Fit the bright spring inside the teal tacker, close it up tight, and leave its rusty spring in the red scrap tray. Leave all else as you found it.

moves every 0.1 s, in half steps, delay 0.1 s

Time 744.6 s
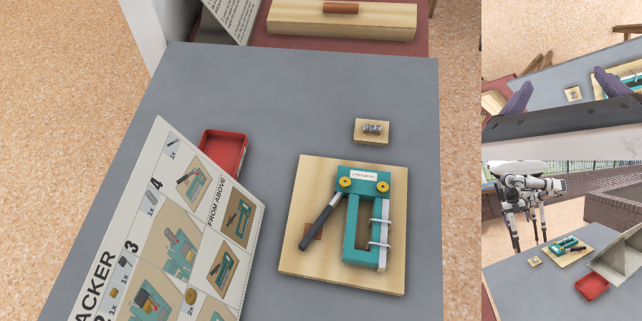C555 R591642375501600499466500406110e582605288

hold
B504499500
B516498500
B531496501
B545494501
B554492501
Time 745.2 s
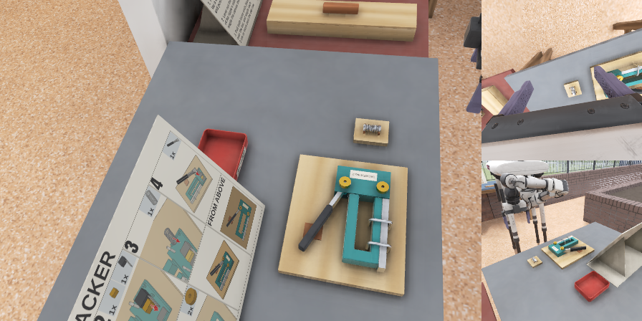C555 R583641378500600500466500406110e576605290

B558492501
B557492501
B550493501
B539494500
B525496500
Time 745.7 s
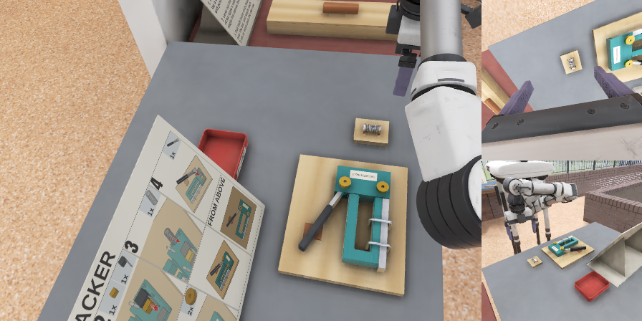C555 R556642393501600499466500406110e547605305

hold
hold
hold
hold
hold
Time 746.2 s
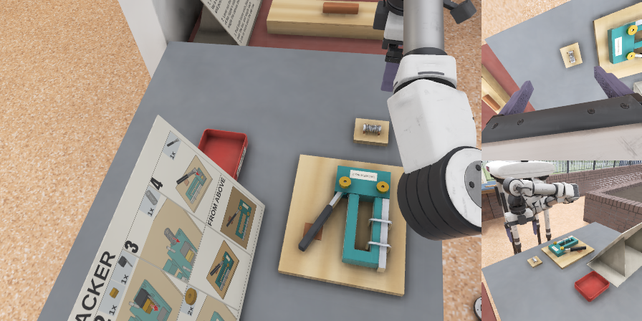C555 R554641393501600500466500406110e545605307

hold
hold
hold
R499502497500502500460
R496506481500508500460
R491514460500516500460
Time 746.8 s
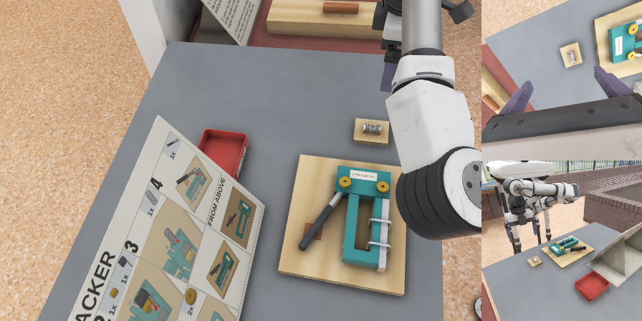C555 R554642393501600500465500406110e545605305

R485522437500526500500
R482528420500532500460
R480532412500536500460e503538413
R478532411500536500468e519518404
R479532409500536500500e526516404
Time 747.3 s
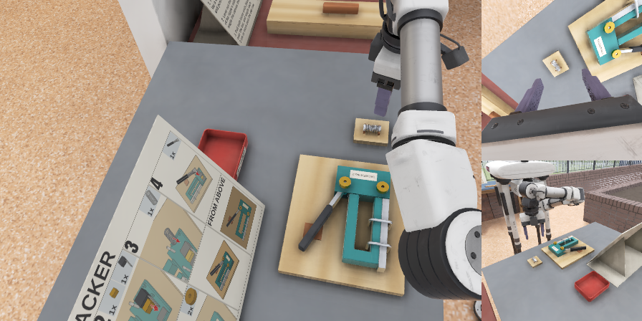C555 R549649374500600500442500419058e546613284

R479532409497538501500e531514408
R480532412497538501500e536514411
R480530414500534500500e536526418
R483524428500528500500
R488518446500522500500
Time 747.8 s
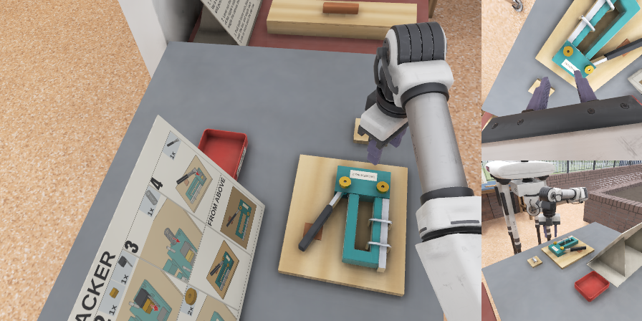C555 R545656353500600500420500440044e553618265

R493514471497512501500
R497508491
R500504500
R500502500500500500500
hold
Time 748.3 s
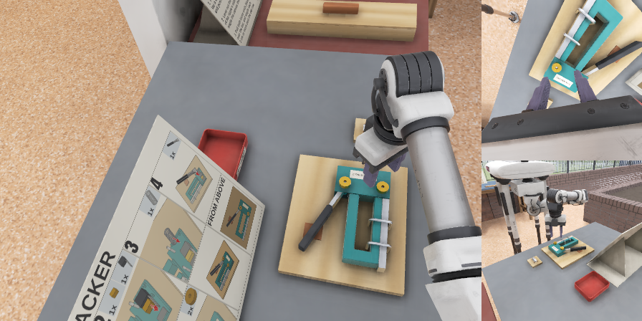C555 R543659346500600500414500448044e555622259

hold
R508512503
R517524504
R515536503
R508540503
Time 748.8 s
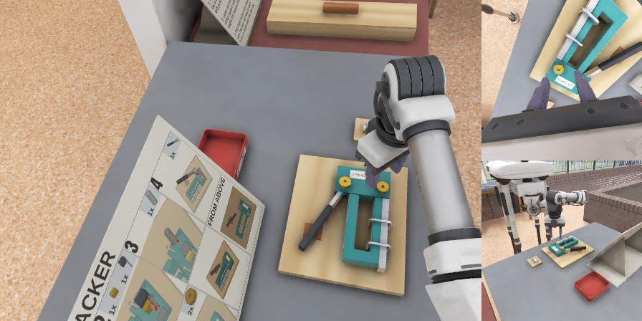C555 R545662346500600500414500448044e555624259

R502544501
R502542501
R500534500
R500522500
R500512500
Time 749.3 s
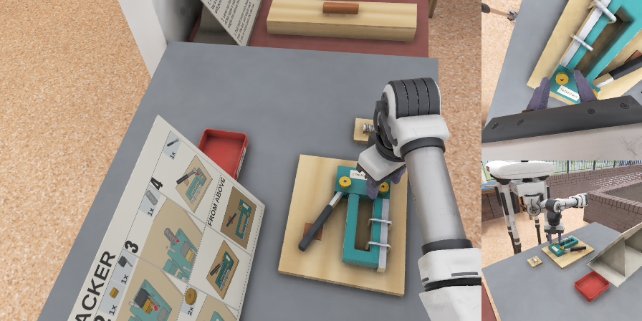C555 R546672347500600500414500448044e555629258

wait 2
R500500500500500500460
R500500500500500500460
R500500500500500500460
hold
R500500500500500500466
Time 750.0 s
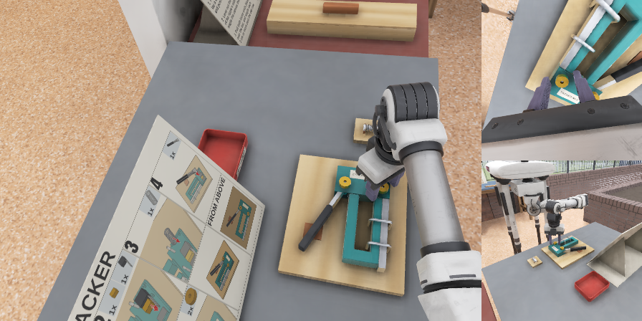C555 R546674347500600500414500448034e555630258

R500500500
hold
hold
R500500500500454500500
R500500500500410500500
R500500500500392500500e512458496
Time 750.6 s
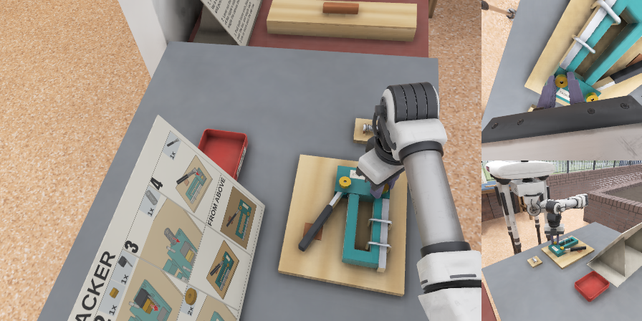C555 R546674347500600500421500439021e555629258

R500500500502390501500
R500500500502390501500
R500500500503390499500
R500500500503390499500
R502498501503388499500
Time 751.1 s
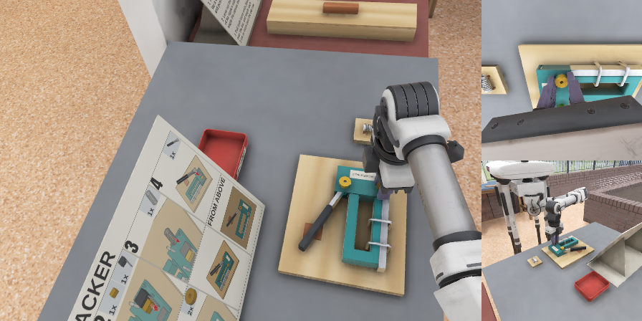C555 R546674346500600500509500400021e558618257

R501498503502388501500e506484499
R501498503502390501500
R501498503503390499500e501498498
R501498503503390499500e501502498
R499498502502390501500e501500498
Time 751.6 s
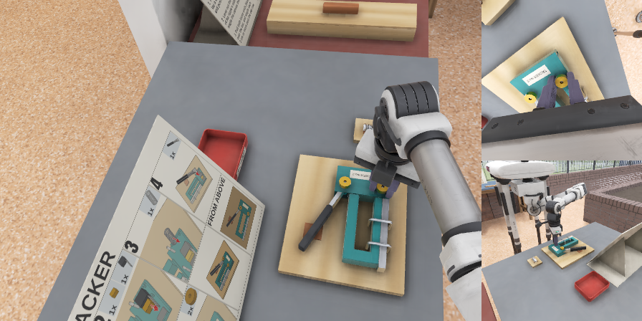C555 R546674346500600499593499464021e560613258

R499498502502390501500e500502500
R499498502502390501500e501500498
R499498502502390501500e498506499
R498498503502388501500e503494499
R498498503502388501500e498504499
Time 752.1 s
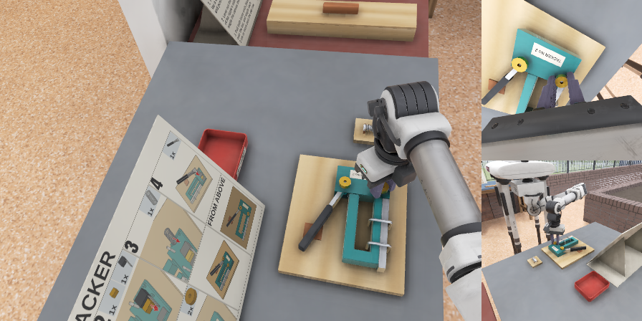C555 R546674346501600499581500559021e560612258

R498498503502390501500e501498498
R499498502501390503500e497510498
R499498502501390503500
R497498501502390501500e501500498
R497498501502388501500e499504497
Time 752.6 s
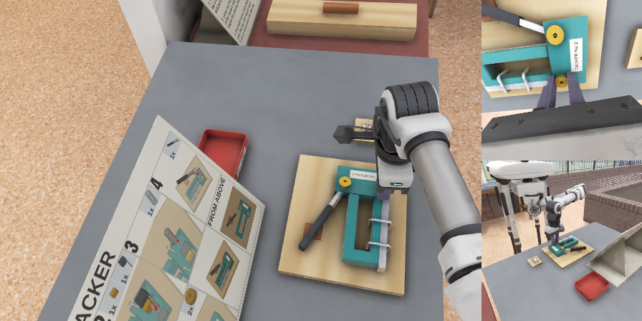C555 R546674346501600499503501600021e560613258

R497498501502388501500e503496499
R497498501502390501500e501500498
R497498501502396501500
R497498501502434501500e506490499
R497500501501474503500
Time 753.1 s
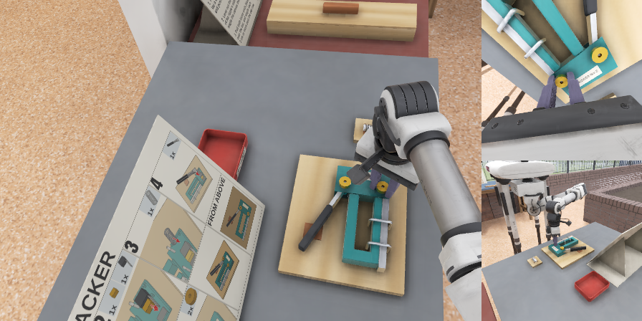C555 R546674347501600500418501557021e561612258

hold
hold
R498500499502502501510
R498500499502502501509
hold
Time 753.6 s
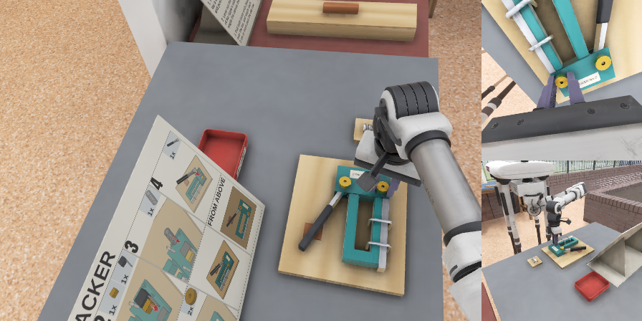C555 R546674347501600500412501548021e561611258

R498500499499500502500
R500500500499508502500
R500500500500544500500
R500500500500586500500
R500500500500606500500e484544499
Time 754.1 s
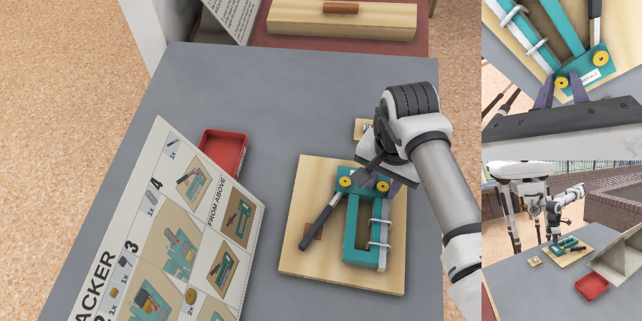C555 R546673346500600500424500565030e561612257

R502500501499610502500
R500500500499610502500
R500500500498610499500e485542504
R500500500498610499500
R500500500500610500500
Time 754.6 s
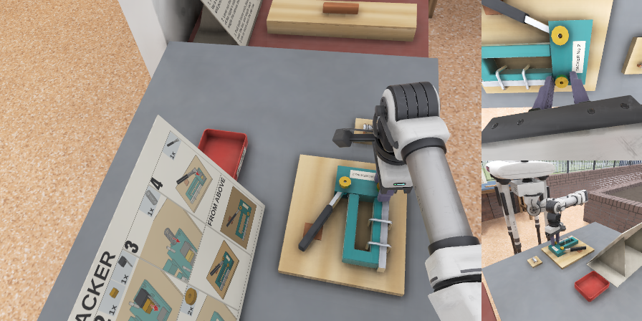C555 R546673347500600500514500599030e557623257

R500500500499612502500
R500500500499612502500e499500502
R500500500500610500500
R500500500498610499500e500496500
R500502500498610499500e501494498
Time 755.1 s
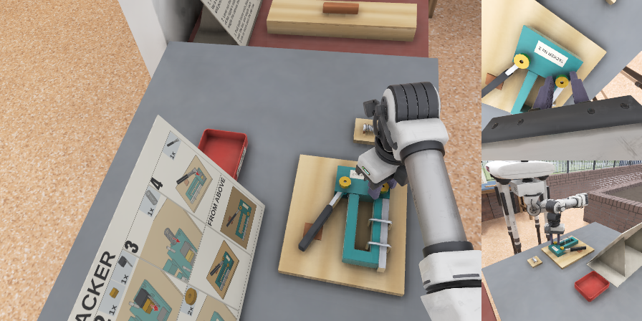C555 R546673347500600500591500541030e555628258

R500500500500610500500
R500500500500610500500e502496497
R500500500500612500500
R500500500499610502500e497510501
R500500500499610502500e502494501
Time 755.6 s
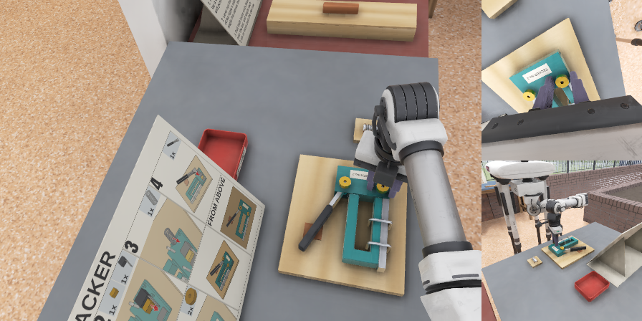C555 R546673347500600500583500444030e555628258

R500500500498610499500e501490503
R500500500498610499500e498502503
R500500500500612500500e502494501
R500500500500612500500
R500500500499610502500e500498500
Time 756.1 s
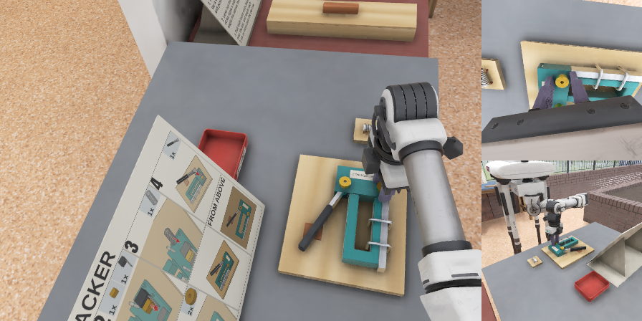C555 R546673347500600500497500400030e555628258

R500500500499610502500e502492501
R500500500500610500500
R500500500498604499500
R500500500500566500500
hold
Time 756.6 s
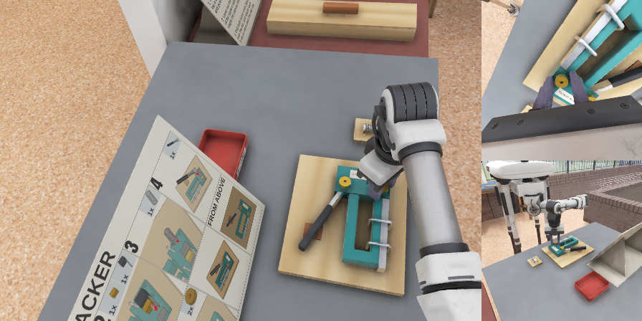C555 R546673347500600500415500447030e554631258

R500500500500504500500
R500500500500500500471
hold
R500500500
hold
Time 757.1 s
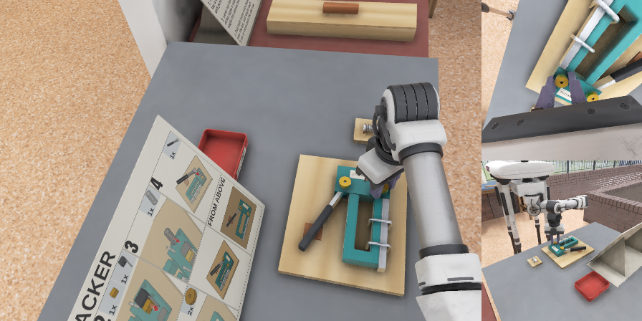C555 R546673347500600500415500448021e554632258

hold
hold
R500500500500492500500
R500500500500456500500
R500500500500416500500
R500500500500394500500
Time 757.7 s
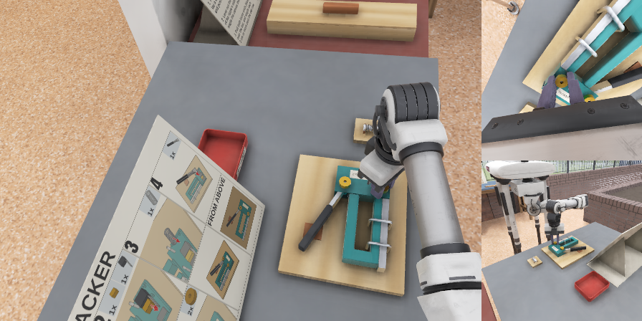C555 R546673347500600500427500431021e555630258

R500500500500390500500
R500500500500390500500e514454497
R500500500500390500500
R499500502502388501500
R499500502502388501500
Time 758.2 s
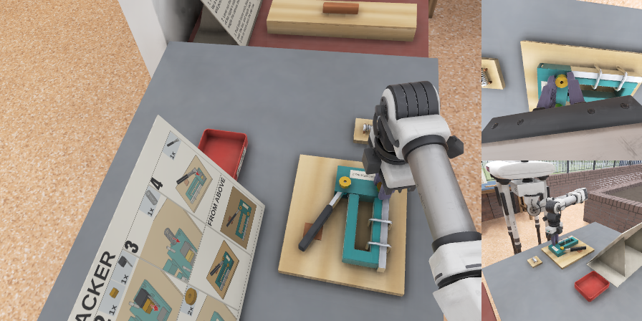C555 R546673346500600499529499404021e558618257

R499500502503390499500
R499500502503390499500e508482498
R499500502502390501500e504492498
R499500502502390501500e498504499
R499500502502390501500e499504497
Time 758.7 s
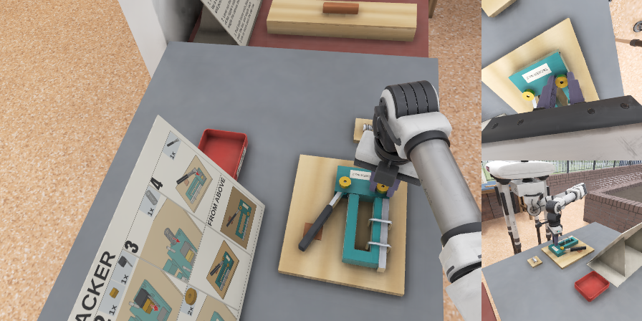C555 R546673346501600499596499473021e560613258

R499500502502390501500e503496499
R499500502502388501500e501502498
R499500502502388501500e501502498
R499500502502390501500e498508499
R499500502502390501500e503494499
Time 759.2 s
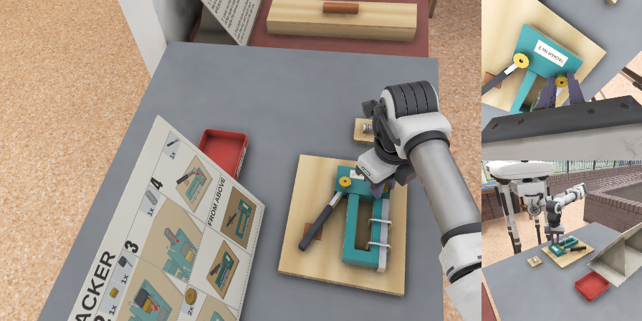C555 R546673346501600500580499559021e560613258

R499500502502390501500e499504497
R499500502501390503500e502494501
R499500502502390501500e500502500
R499500502502388501500e501498503
R499500502502388501500e498506499
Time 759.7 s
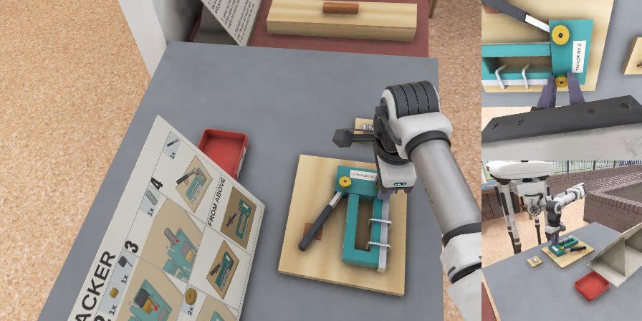C555 R546673346500600500493500600021e560612257

R499500502502390501500e500502500
R499500502502390501500e503494499
R499500502502396501500e498504499
R499500502502434501500
R499500502502474501500
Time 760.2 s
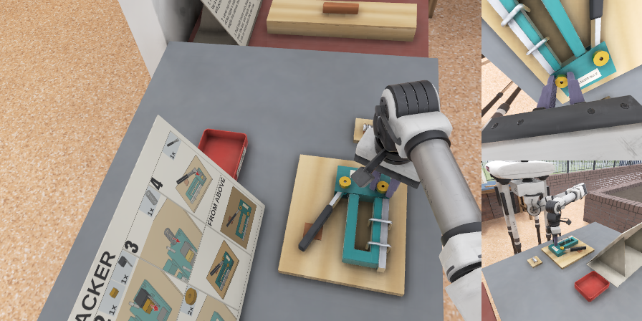C555 R546673347500600499415501552021e560613258

hold
hold
R499500502502502501510
R499500502502502501509
hold
hold
